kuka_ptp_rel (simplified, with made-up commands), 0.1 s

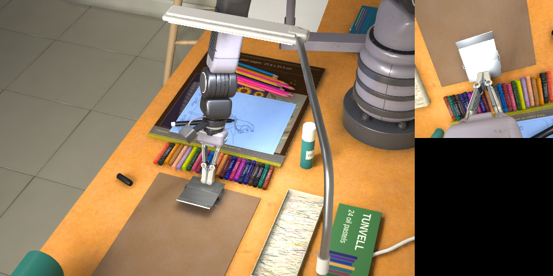R joints 62 60 109 98 12 -143, 248 -377 33, 27 -9 -96, -27 -96 1, 0. Camera 1256 -243 978, -76 -10 -64, -11 99 -2

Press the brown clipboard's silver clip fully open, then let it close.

PTP_REL {A1 -0.07, A2 -0.53, A3 0.10, A4 -1.92, A5 -0.07, A6 2.03}
GRIP(0.2)
